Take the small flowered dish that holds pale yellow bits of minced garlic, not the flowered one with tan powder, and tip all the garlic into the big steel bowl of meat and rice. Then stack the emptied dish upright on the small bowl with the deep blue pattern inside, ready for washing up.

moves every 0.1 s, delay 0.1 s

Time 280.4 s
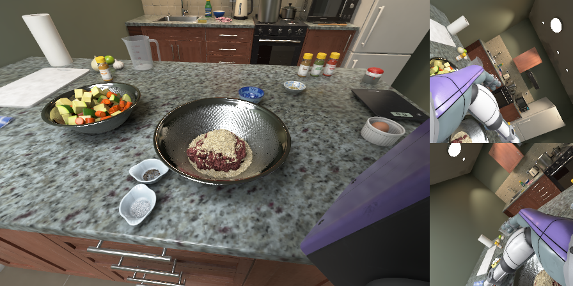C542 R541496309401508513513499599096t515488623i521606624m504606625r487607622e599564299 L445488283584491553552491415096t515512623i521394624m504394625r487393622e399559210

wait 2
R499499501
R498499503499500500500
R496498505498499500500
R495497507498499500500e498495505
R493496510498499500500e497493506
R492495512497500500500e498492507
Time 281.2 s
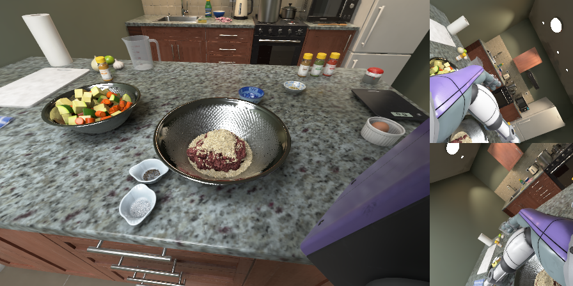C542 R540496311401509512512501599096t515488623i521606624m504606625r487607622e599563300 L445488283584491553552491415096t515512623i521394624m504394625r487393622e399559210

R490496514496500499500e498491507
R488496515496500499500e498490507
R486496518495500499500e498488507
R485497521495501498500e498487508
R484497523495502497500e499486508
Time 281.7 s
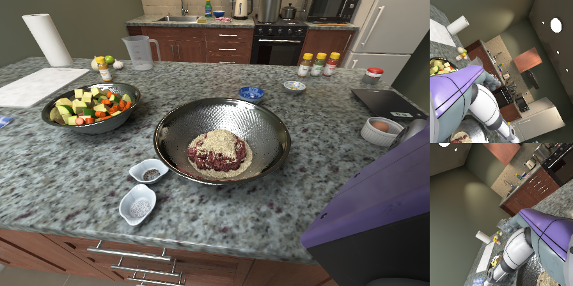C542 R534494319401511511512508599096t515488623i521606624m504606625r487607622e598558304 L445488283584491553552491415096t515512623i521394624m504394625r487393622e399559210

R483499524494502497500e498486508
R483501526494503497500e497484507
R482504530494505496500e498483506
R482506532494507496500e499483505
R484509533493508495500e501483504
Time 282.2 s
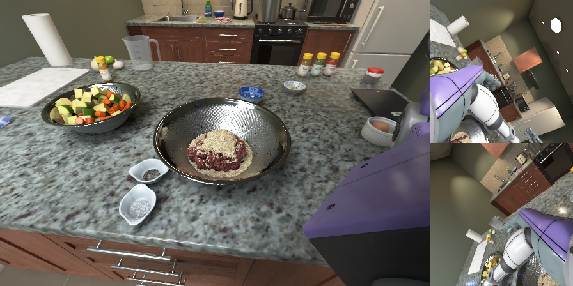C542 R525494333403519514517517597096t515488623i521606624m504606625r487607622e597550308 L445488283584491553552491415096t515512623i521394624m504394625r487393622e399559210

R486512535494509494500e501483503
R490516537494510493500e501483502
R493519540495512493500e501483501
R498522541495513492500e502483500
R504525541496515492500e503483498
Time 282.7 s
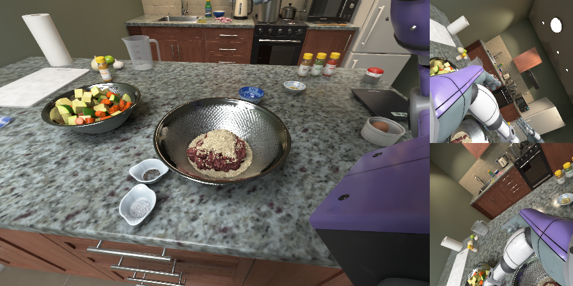C542 R519501352409532527535525590096t515488623i521606624m504606625r487607622e598540309 L445488283584491553552491415096t515512623i521394624m504394625r487393622e399559210

R510528541496516491500e504485498
R516530540497516490500e506487497
R523531540498516490500e507488494
R530532538498517490500e507489492
R536533537499518490500e507489492
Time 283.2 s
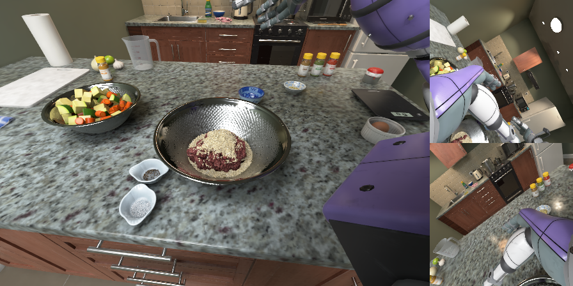C542 R526517375426548547562522575096t515488623i521606624m504606625r487607622e600533307 L445488283584491553552491415096t515512623i521394624m504394625r487393622e399559210

R540533535499517491500e507490493
R542532532500515492500e507494493 Le500500502
R543531531501514493500e507497493
R547533532502513493500e506497494
R545536529501511494500e505499495
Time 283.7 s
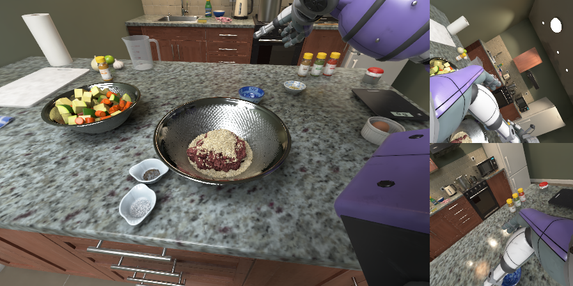C542 R547533393450558564583511554096t515488623i521606624m504606625r487607622e604528303 L445488283584491553552491415096t515512623i521394624m504394625r487393622e399559210

R542532525502509495500e504500496
R541531522503507495500e505503496
R540530519503506495500e504503496
R538529516502505496500e503503497
R536528513501504496500e503502497
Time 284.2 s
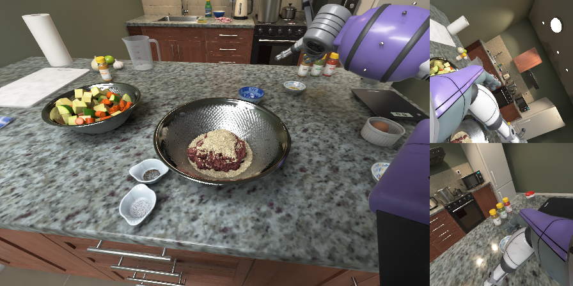C542 R570550407466559573591501542096t515488623i521606624m504606625r487607622e606529300 L445488283584491553552491415096t515512623i521394624m504394625r487393622e399559210

R532524509501503496500e503502497
R530520506501502496500e503502497
R526518504500502496500
R523516503500502496500
R518513502500501497500
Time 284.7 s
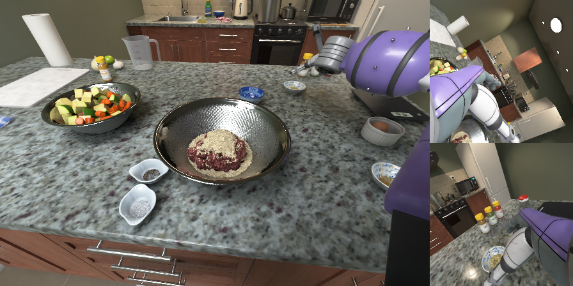C542 R587562412474561575593494537096t515488623i521606624m504606625r487607622e608530299 L445488283584491553552491415096t515512623i521394624m504394625r487393622e399559210

R514510501500501498500
R509506500
R505503500500500499500
hold
hold
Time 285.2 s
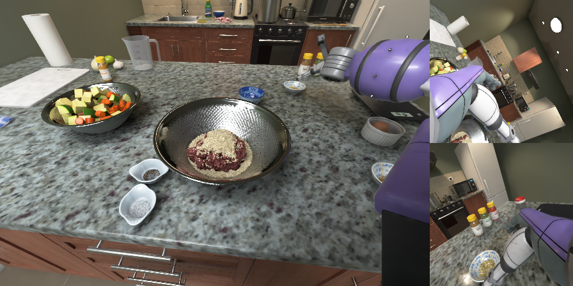C542 R594567412477561576593491536096t515488623i521606624m504606625r487607622e608529298 L445488283584491553552491415096t515512623i521394624m504394625r487393622e399559210

R498503504
R496506509
R494512517
R492516524
R490519528
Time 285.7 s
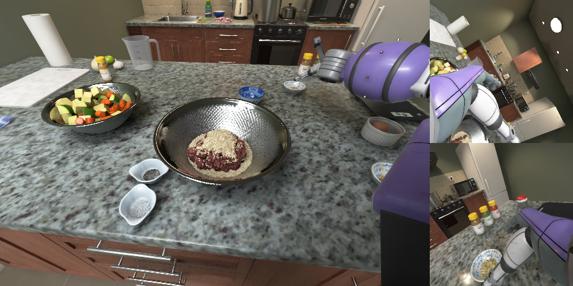C542 R593570416477561575593491536096t515488623i521606624m504606625r487607622e606532301 L445488283584491553552491415096t515512623i521394624m504394625r487393622e399559210

R489520528
R491520524
R494518518
R496517512e485507510
R498515506
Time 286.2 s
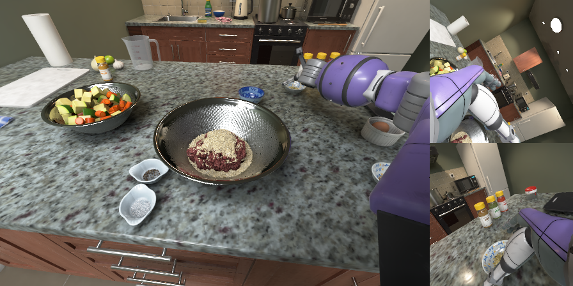C542 R588580429477562575593491536096t515488623i521606624m504606625r487607622e594540312 L445488283584491553552491415096t515512623i521394624m504394625r487393622e399559210

R499509503
R500507501
hold
hold
R500500500
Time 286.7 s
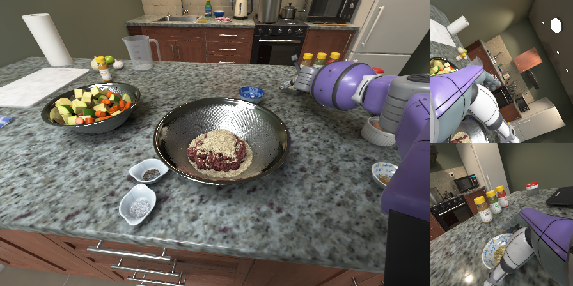C542 R588585431477561575593490536096t515488623i521606624m504606625r487607622e591542314 L445488283584491553552491415096t515512623i521394624m504394625r487393622e399559210

hold
Rt500506501m500494500r499508497
Rt499504501m500490501r499509497
Rt499505501m500490501r499509497
Rt500507500m500491500r499508497
Rm500491500
Rt500507500m500491500
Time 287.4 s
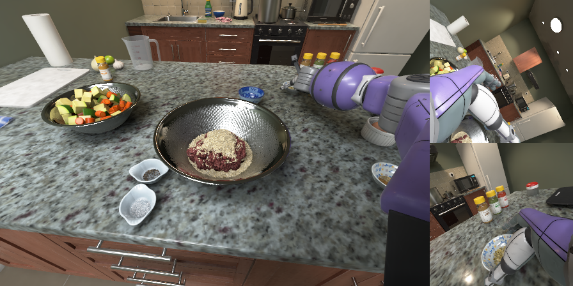C542 R588585431477561575593490536091t514495624i521606624m504596626r486618618e591542314 L445488283584491553552491415096t515512623i521394624m504394625r487393622e399559210

Rt501511500m500491500
Rt500515500m500491499
Rt500517500
Rt499516500
Rt500512501
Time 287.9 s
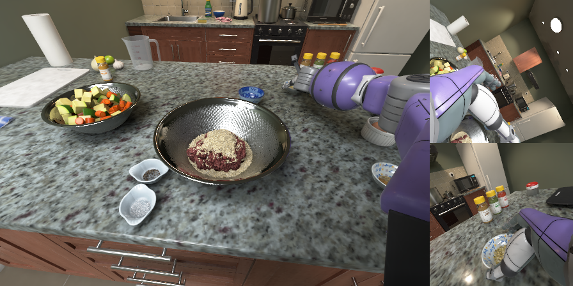C542 R588585431477561575593490536084t516503624i521606624m503597626r486621617e591542314 L445488283584491553552491415096t515512623i521394624m504394625r487393622e399559210

Rt499508501m501486500
hold
hold
hold
hold
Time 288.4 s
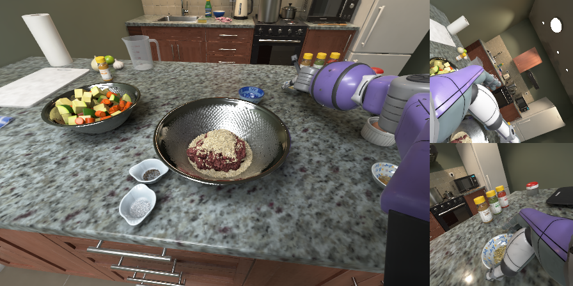C542 R588585431477561575593490536085t516501624i521606624m503596626r486621617e591542314 L445488283584491553552491415096t515512623i521394624m504394625r487393622e399559210

hold
R500497500
R500493500
R500485500
R499478499
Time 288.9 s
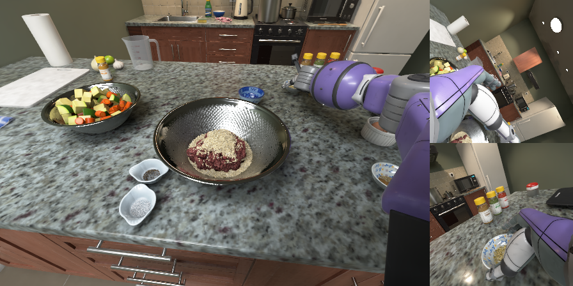C542 R588583431477561576593490536085t516500624i521606624m503596626r486621617e591542314 L445488283584491553552491415096t515512623i521394624m504394625r487393622e399559210

R498469497500499500500
R495465493500498500500
R489466486500495500500
R482470478500491500500
R475477470500488500500
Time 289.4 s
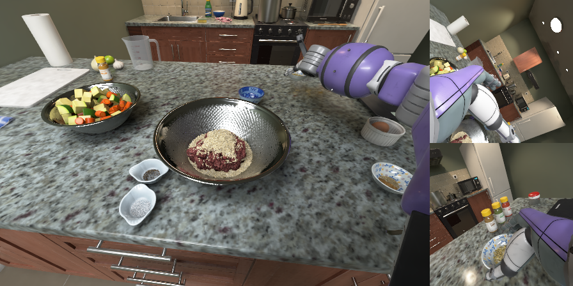C542 R585568428474561575592490539085t516500624i521606624m503596626r486621617e596537311 L445488283584491553552491415096t515512623i521394624m504394625r487393622e399559210

R469483463500485500500
R465486460500484500500
R465487460500484500500
R465488460500483500500
R466489460500483500500e515493477
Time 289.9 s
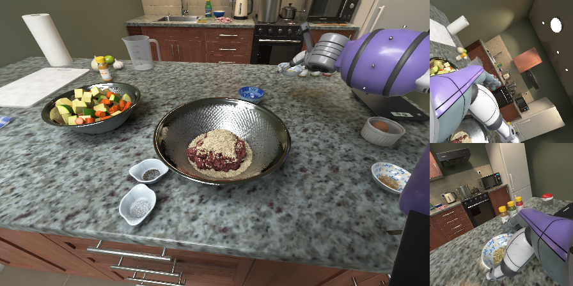C542 R569559409457561567579490560085t516500624i521606624m503596626r486621617e608530298 L445488283584491553552491415096t515512623i521394624m504394625r487393622e399559210

R465490459499483500500e512495480
R464491458499483499500
R464494460499483497500
R464497460499483495500
R464499460500483494500
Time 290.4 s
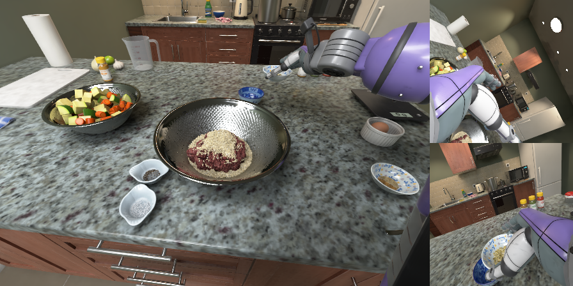C542 R550554387441563551558488581085t516500624i521606624m503596626r486621617e615526287 L445488283584491553552491415096t515512623i521394624m504394625r487393622e400560210

R462500458500483494500
R463500459500484494500e502499495
R462501458499483493500e500500499
R463500459499483493500e499500502
R464500461500484494500
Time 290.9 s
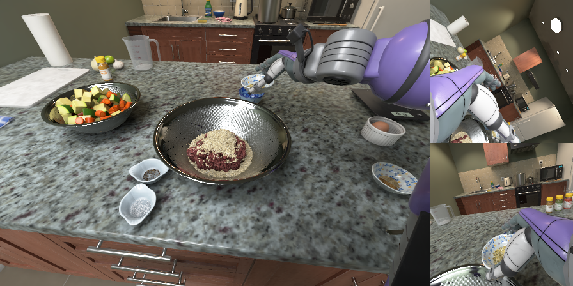C542 R530553364437570533530483594085t516500624i521606624m503596626r486621617e616524284 L445488283584491553552491415096t515512623i521394624m504394625r487393622e399559210

R467500464500485495500
R472501469499487495500
R480500478499491496500
R487500486500494498500
R494500493
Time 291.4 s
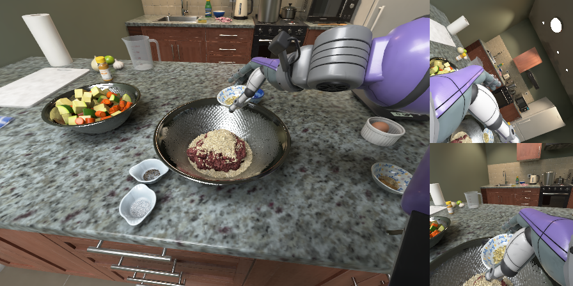C542 R515554347438576518505482598085t516500624i521606624m503596626r486621617e614524288 L445488283584491553552491415096t515512623i521394624m504394625r487393622e399559210

R498500498500499500500
hold
hold
hold
hold
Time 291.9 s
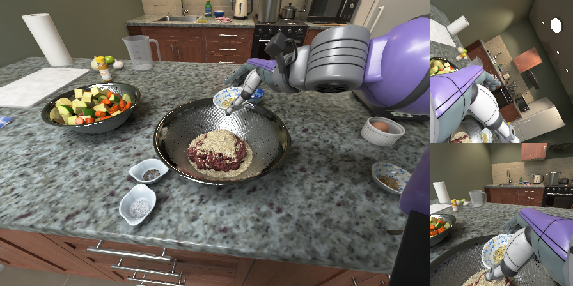C542 R513554345438577516503482598085t516500624i521606624m503596626r486621617e614524288 L445488283584491553552491415096t515512623i521394624m504394625r487393622e399559210

R499500500501499496500
R498500500502498492500
R496501499504498487500
R495502499505497483500
R494503499506497481500
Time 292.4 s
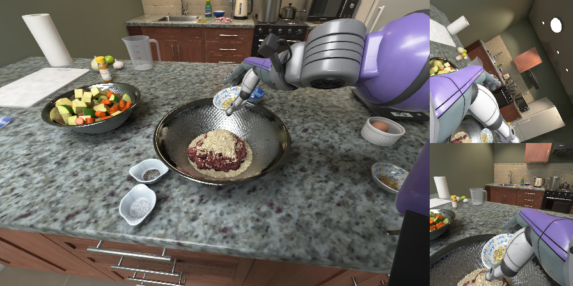C542 R513554345446582517499479598085t516500624i521606624m503596626r486621617e612525292 L445488283584491553552491415096t515512623i521394624m504394625r487393622e399559210

R494503499505497481500
R493503498505496480500
R493503499505496481500
R493502498506497481500
R493502498506497481500
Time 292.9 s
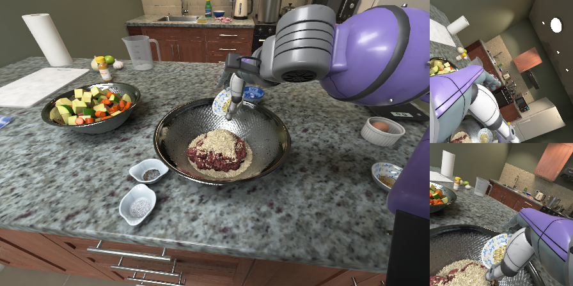C542 R510556344476594523483472595085t516500624i521606624m503596626r486621617e601532306 L445488283584491553552491415096t515512623i521394624m504394625r487393622e399559210

R492501497506497481500
R491502497505497481500e466510524
R491501497505496481500
R492501497506496480500
R492502497506497480500
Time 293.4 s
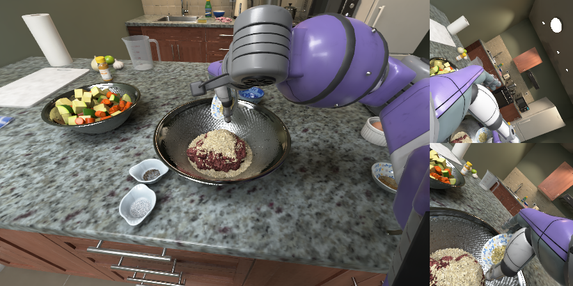C542 R508557343507594533468471590085t516500624i521606624m503596626r486621617e584538319 L445488283584491553552491415096t515512623i521394624m504394625r487393622e399559210

R491502496505497481500e469490514
R490502495505496482500e475469510
R491501494505497483500e479457507 Le500501500
R492501494505497483500e476453504 Le500502500
R492501493505497482500e472454502
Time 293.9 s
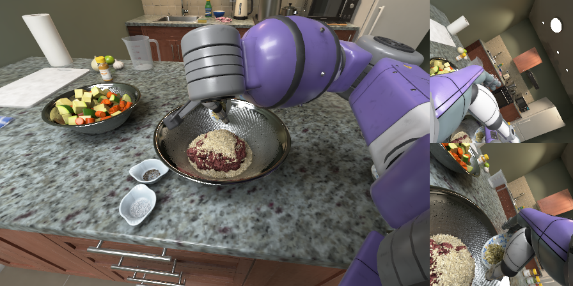C542 R504558342535583543453476585085t516501625i521606624m503595626r486621617e569529326 L445488283584491553552491415096t515512623i521394624m504394625r487393622e399559210

R492501493505497481500e467456499
R491502493505497481500e464460497
R492503493505496481500e461464493
R492503492505496481500e461469492
R493503492505497482500e462474491
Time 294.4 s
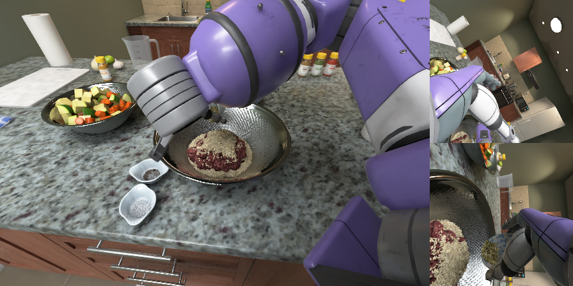C542 R501558338557562553441486580085t516501625i521606624m503595626r486621617e552507325 L445488283584491553552491415096t515512623i521394624m504394625r487393622e400559210

R493503492505497481500e460476488
R494503492505497481500e460480486
R495504492505496481500e461484485
R496504492505496481500e463488485
R497503492505497481500e464490484
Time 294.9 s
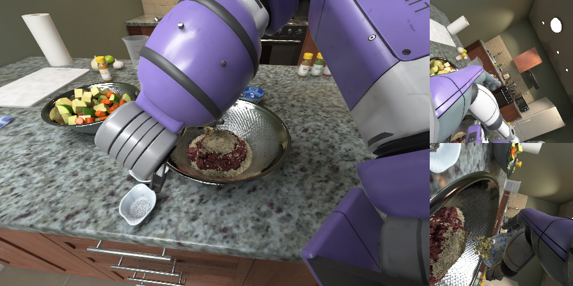C542 R498559335571534562434500575084t516501625i521606624m503595626r486621617e531496318 L445488283584491553552491415096t515512623i521394624m504394625r487393622e400559210

R498503492505497481500e465493483
R499503492505497482500e466495482
R500503493504497484500e472496484
R500502495503498488500e480498488
R500501497502499493500e488500493
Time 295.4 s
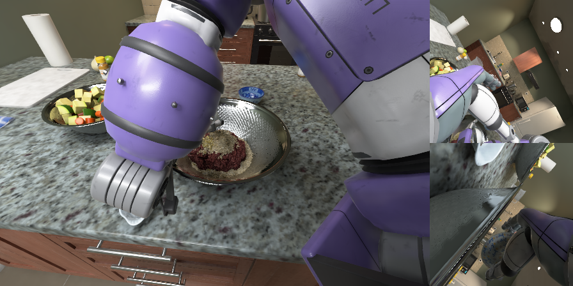C542 R498559331573504568432515572084t516501625i521606624m503595626r486621617e513493309 L445488283584491553552491415096t515512623i521394624m504394625r487393622e400559210

hold
hold
hold
R500499501499500502500
R500498502499500504500
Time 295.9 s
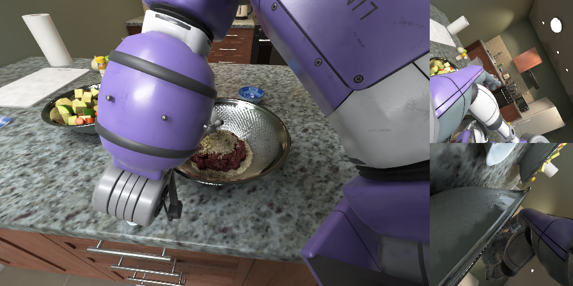C542 R497559330573498569433518572084t516502625i521606624m503595626r486621617e510493307 L445488283584491553552491415096t515512623i521394624m504394625r487393622e400559210

R501496503498501508500
R502495505497502511500
R503493506496503514500
R503492508495503516500
R504492508495503517500
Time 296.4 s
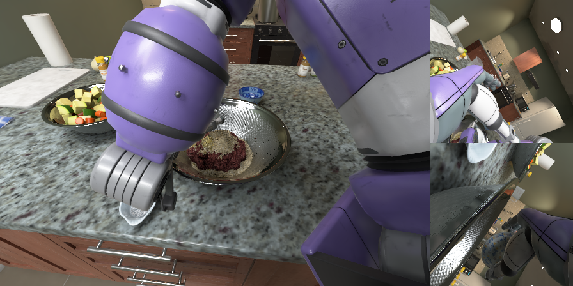C542 R498558332573513567432511573083t516502625i521606624m503594626r486621617e518489310 L445488283584491553552491415096t515512623i521394624m504394625r487393622e400559210

R504492508495503518500
R504491508495503518500e537501510
R504491508495503517500e540509514
R505492508495503517500e542514515
R505493508496503517500e539517513
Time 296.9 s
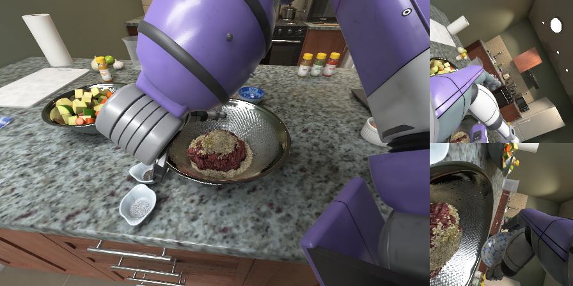C542 R500554336568542560435496576083t516502625i521606624m503594626r486621617e537489315 L445488283584491553552491415096t515512623i521394624m504394625r487393622e400559210

R505493508496503517500e538518511
R505493508495504518500e538520509
R506494508495504517500e536522508
R507495507496504517500e534523506
R508496506496503517500e533520502
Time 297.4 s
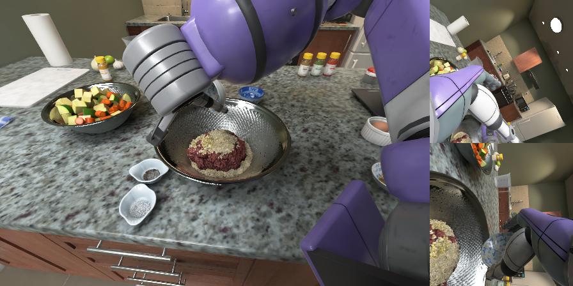C542 R502552340554567551444484581083t516502625i521606624m503594626r486621617e557499320 L445488283584491553552491415096t515512623i521394624m504394625r487393622e399559210

R508497506495503517500e533521500
R508497506495504518500e532522499
R509498506496504517500e530522497
R509497506496504517500e531521495
R509497506495504517500e529524494
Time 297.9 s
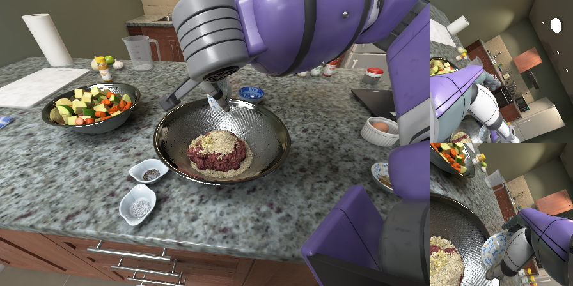C542 R505551343532585541456475586083t516502625i521606624m503594626r486621617e574510320 L445488283584491553552491415096t515512623i521394624m504394625r487393622e400559210

R509497506495504518500e528521491
R509499506495504518500e527519489
R509498507496504517500e525520489
R509498509496504517500
R511500514496504517500
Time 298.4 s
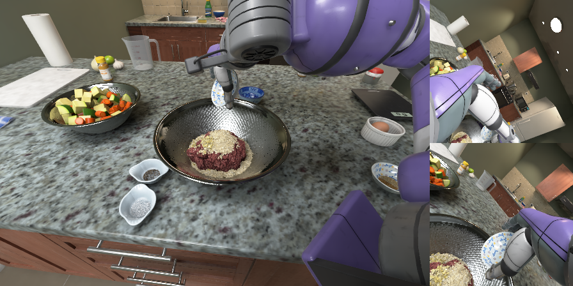C542 R509550346506595532471471591083t516502625i521606624m503594626r486621617e588521316 L445488283584491553552491415096t515512623i521394624m504394625r487393622e399559210

R513501520497505517500
R516503528498507517500
R518503534499508517500
R519504538499509517500
R520505541499509517500
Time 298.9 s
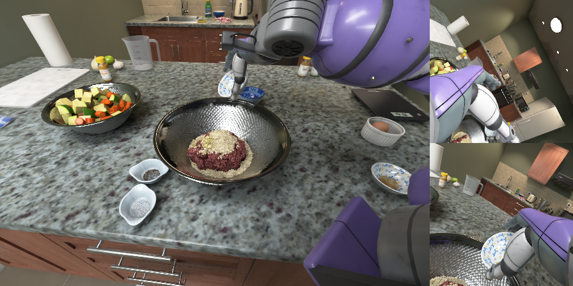C542 R515551358479594528491470595083t516502625i521606624m503594626r486621617e600530307 L445488283584491553552491415096t515512623i521394624m504394625r487393622e400559210

R519506540499509516500
R519505540499509516500
R519505540500509516500
R520505541500510516500
R519506539499510516500
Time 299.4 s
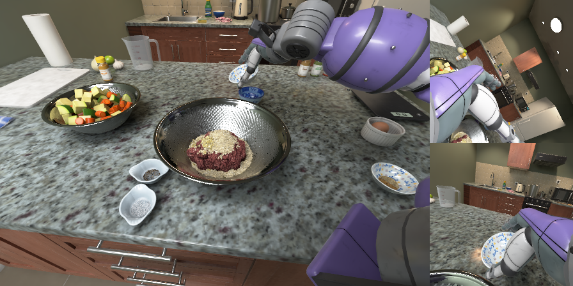C542 R525553379457585531515473595083t516502625i521606624m503594626r486621617e605534302 L445488283584491553552491415096t515512623i521394624m504394625r487393622e400559210

R518509539499509517500
R516511536499509516500
R515513533499509515500
R512514528500508514500
R510514522500507512500
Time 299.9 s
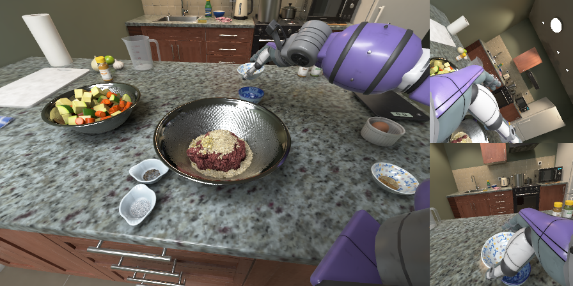C542 R533557399440570538537483591083t516502625i521606624m503594626r486621617e604534303 L445488283584491553552491415096t515512623i521394624m504394625r487393622e399559210

R507510515500505509500
R503506509500503506500
R501503504
R500500502500501500500
hold
